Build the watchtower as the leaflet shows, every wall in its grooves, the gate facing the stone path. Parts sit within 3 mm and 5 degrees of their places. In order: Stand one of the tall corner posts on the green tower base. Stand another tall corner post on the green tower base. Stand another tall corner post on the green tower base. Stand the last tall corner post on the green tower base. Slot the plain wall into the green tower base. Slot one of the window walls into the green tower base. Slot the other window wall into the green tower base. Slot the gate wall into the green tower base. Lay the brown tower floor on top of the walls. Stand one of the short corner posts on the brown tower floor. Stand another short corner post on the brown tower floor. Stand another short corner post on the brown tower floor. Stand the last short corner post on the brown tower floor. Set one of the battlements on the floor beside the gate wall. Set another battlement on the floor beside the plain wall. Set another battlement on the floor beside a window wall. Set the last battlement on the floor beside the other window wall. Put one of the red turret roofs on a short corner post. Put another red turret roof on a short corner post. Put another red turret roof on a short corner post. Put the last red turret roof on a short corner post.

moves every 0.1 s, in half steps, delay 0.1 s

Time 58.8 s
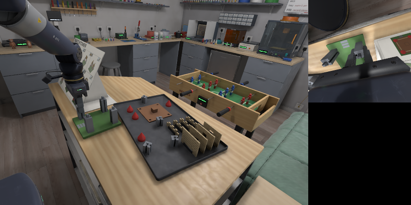C530 R429595390500600499437500578023e427482325

hold
hold
R500498498
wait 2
R500476498
R504452498
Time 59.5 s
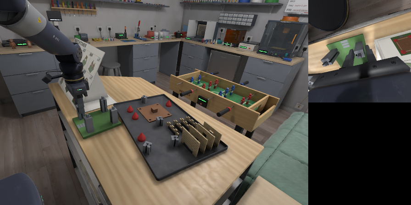C530 R429595390500600499437500578035e427482325

R523436492500492500500
R549434484500484500482
R574448474500476500500
R590470469500470500500
R598488469500468500500
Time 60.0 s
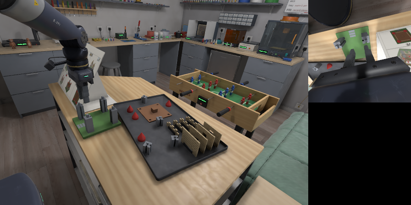C530 R439580387499600499429500571026e430477316

R600494469500466500500
R596498469500464498500
R594500469500464498500
R590502469500464498500
R590502469500464498500
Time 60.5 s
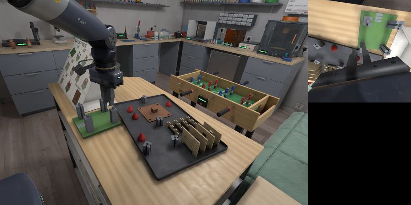C530 R464579379499600500410499544017e439476312

R590502471500464500500
R590502471500464500500
R586504472500464498500
R586502470500464498500
R588502469500464500500
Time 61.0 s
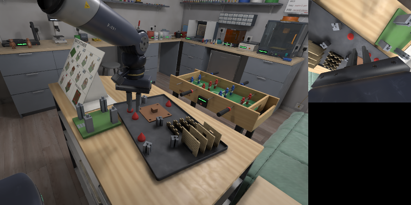C530 R489580372499600500401499512017e449478311

R592502469500464500500
R592502471500464498500
R596504469500464498500
R598508467500464500500
R596510467500466500500
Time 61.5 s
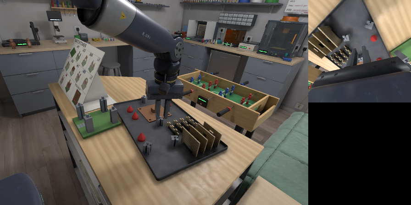C530 R514581364499600500402499478017e461483311

R590516469500470498500
R578520474500476498500
R555526482500484500500
R529528490500490500500
R512518495
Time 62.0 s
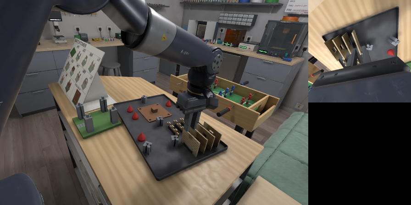C530 R536586357498600500411498454017e475492312

hold
hold
hold
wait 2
R496498498
hold
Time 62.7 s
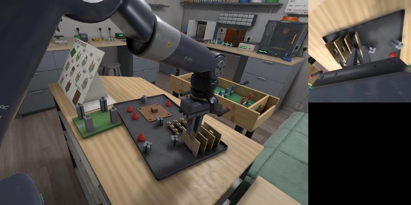C530 R538588357499600500412499453017e477493312

hold
hold
R500514498
R500530498500500498500
R500538498
R498534498
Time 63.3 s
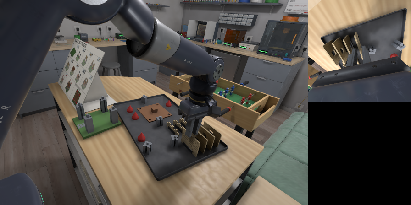C530 R537592357499600500412499453017e477494313

R498520498
hold
hold
R500498498502500500483
hold
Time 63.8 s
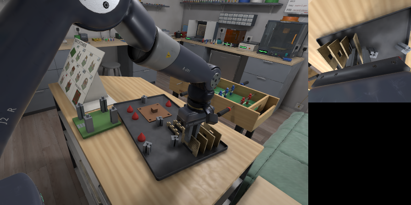C530 R537597357499600500412499453017e478495314

hold
hold
hold
hold
hold
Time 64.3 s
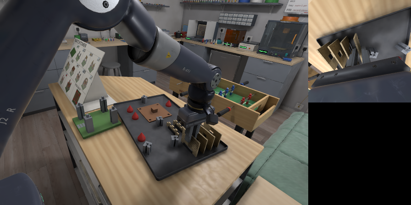C530 R537597357499600500412500453010e478495313

hold
hold
hold
R498474498
R492448503
R471428512500498500500
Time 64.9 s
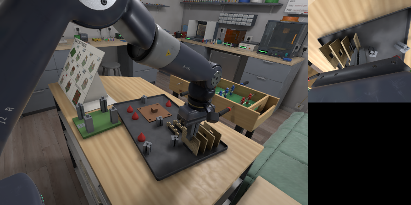C530 R537593357499600500412500453003e478495313

R444426524498494500500
R422438536500494500500
R411452543500494500500
R407468545500494502500
R401474547500494502500
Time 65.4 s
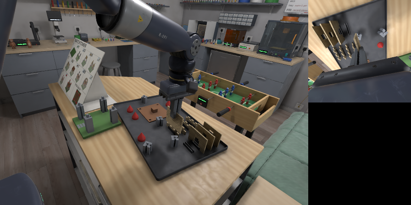C530 R519577365500600500414500449003e465485312

R401482545500494502500
R399484546500492500500
R401484547500492500500
R401484547500494502500
R401484547502494502500
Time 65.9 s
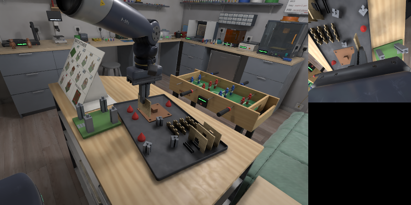C530 R492573379500600499418499443003e451480314

R403486545502494502500
R399488548500494502500
R401492547500494500500
R407502543500494500500
R417512538502496502500
